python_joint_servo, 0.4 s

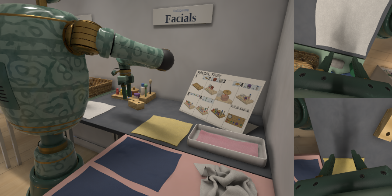R joints 75 43 -87 122 110 -115 15, 365 -178 146, -3 -9 -100, 98 19 -5, 49. L joints 61 56 -77 126 100 -108 14, 354 233 124, 0 1 -100, -100 -2 0, 54. Torso joints 375. Base. Camera -417 -749 448, 83 47 -31, 49 -87 1
right.servo_j([1.302, 0.759, -1.514, 2.124, 1.923, -2.008, 0.268])
right.gripper.move(0.049)
left.servo_j([1.072, 0.985, -1.337, 2.202, 1.752, -1.887, 0.239])
left.gripper.move(0.054)
torso.move(0.375)
base.move(0.000, 0.000, 0.000)

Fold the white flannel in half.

right.servo_j([1.278, 0.509, -1.555, 2.004, 1.836, -1.934, 0.483])
left.servo_j([1.031, 0.980, -1.342, 2.181, 1.695, -1.853, 0.212])
left.gripper.move(0.052)
